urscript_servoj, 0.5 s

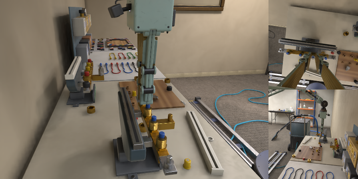R joints -12 60 62 0 58 12, 1015 209 173, 0 0 -100, 0 -100 0, 20. Torso joints 191. Base. Camera 1117 659 379, -15 -91 -39, -99 16 1
servoj([-0.2086, 1.0497, 1.0826, 0.0013, 1.0108, 0.2053])
rq_move(227)
set_torso([0.191])
set_base([0.000, 0.000, 0.0000])

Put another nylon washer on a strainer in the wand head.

servoj([-0.2075, 1.0503, 1.0925, 0.0015, 0.9994, 0.2041])
rq_move(231)
set_base([0.000, 0.000, 0.0001])
